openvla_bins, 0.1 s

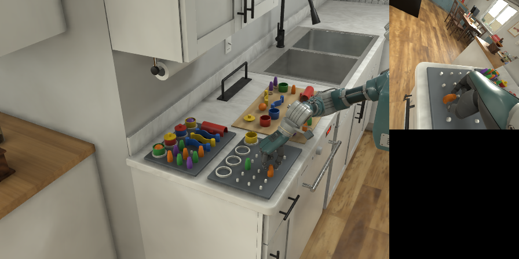R 278 137 1484, 4 85 52, -95 19 -24, 11, tips 16 27 124, 16 63 125, 7 45 63, -10 43 56, -22 42 51. Base. Camera 955, -5 -85 -52

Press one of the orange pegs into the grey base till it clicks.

132 117 130 128 128 128 35 128 128 128 128 129 128 128 128 128 127 128 129 128 128 128 128 128 128
